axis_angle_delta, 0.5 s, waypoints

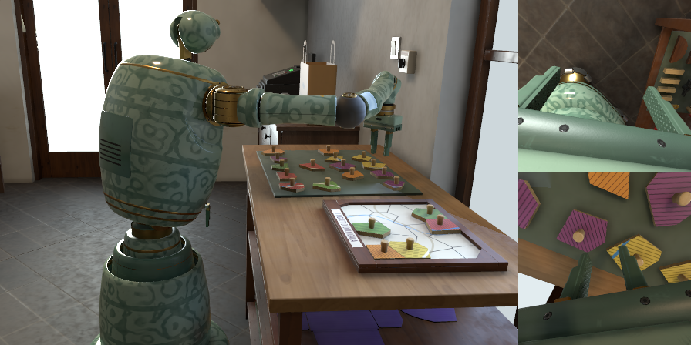R 585 -436 883, 0 0 -100, 1 100 0, 36. L 348 255 492, -1 0 -100, 65 -76 0, 110. Base. Camera -758 -1239 1243, 68 68 -28, 71 -70 2

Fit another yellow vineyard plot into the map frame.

right position: 10.8 12.8 -2.0; rotation: 0.02 -0.02 1.00 12.1
left position: 0.0 0.0 0.0
base: 0.0 0.0 0.0
